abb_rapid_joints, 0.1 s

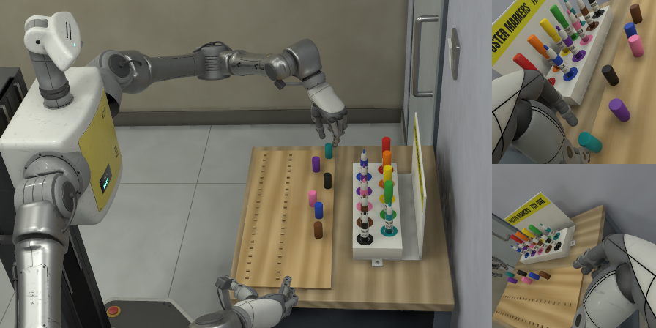R joints 11 72 -5 92 -51 68 -154, 521 -346 177, -27 91 -32, 93 16 -34, 104, tips 9 -10 133, 25 112 135, 6 113 135, -11 113 131. L joints 40 56 -27 112 71 -75 3, 647 259 71, 0 0 -100, -70 71 0, 18, tips 15 -26 135, 16 -76 136, 6 -47 80, -10 -43 71. Torso joints 659. Base. Camera 708 -1314 1269, -14 77 -63, 99 10 -10
T_ROB_R: MoveAbsJ [11.3,71.6,-5.0,92.1,-50.9,67.6,-154.2], vmax, fine, tool0;
T_ROB_R: g_MoveTo 103.7;
T_ROB_R: Set_thumb [8.8,-10.0,133.1];
T_ROB_R: Set_index [24.9,112.3,134.9];
T_ROB_R: Set_middle [6.5,112.7,135.3];
T_ROB_R: Set_ring [-11.4,113.1,131.3];
T_ROB_L: MoveAbsJ [40.1,55.7,-26.8,112.4,70.8,-74.6,3.4], vmax, fine, tool0;
T_ROB_L: g_MoveTo 18.5;
T_ROB_L: Set_thumb [14.6,-26.5,134.7];
T_ROB_L: Set_index [16.0,-75.5,135.7];
T_ROB_L: Set_middle [6.5,-46.7,80.3];
T_ROB_L: Set_ring [-10.4,-43.3,71.3];
Set_torso [658.6];
Set_base [0.0,0.0,0.0];

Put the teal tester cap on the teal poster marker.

T_ROB_R: Set_thumb [8.8,-9.9,133.1];
T_ROB_R: Set_index [24.9,112.2,134.9];
T_ROB_R: Set_middle [6.5,112.7,135.4];
T_ROB_R: Set_ring [-11.4,113.0,131.4];
T_ROB_L: MoveAbsJ [39.2,55.2,-27.3,112.0,69.9,-73.8,2.9], vmax, fine, tool0;
T_ROB_L: g_MoveTo 10.8;
T_ROB_L: Set_thumb [15.5,-32.5,134.7];
T_ROB_L: Set_index [16.0,-70.0,135.7];
T_ROB_L: Set_middle [6.3,-46.6,80.2];
T_ROB_L: Set_ring [-10.4,-43.3,71.4];
